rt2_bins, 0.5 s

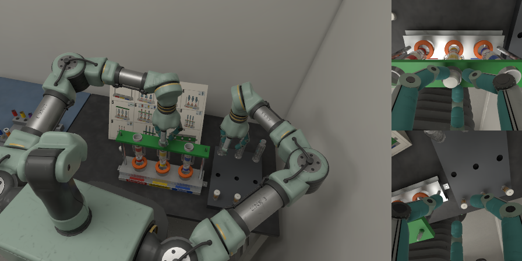R 526 -240 240, 0 0 -100, -64 -77 0, 46, tips 0 -31 147, 26 15 147, -26 15 147. L 461 -19 245, 0 0 -100, 64 -77 0, 22, tips 0 17 145, 19 -9 146, -17 -8 146. Base. Camera -136 -253 1008, 66 14 -74, 32 -94 10

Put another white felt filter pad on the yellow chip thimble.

0 128 128 128 128 128 128 172 128 128 128 128 128 128 128 128 128 129 126 128 128 128 128 175 128 139 129 137 123 130 117 122 130 128 128 128
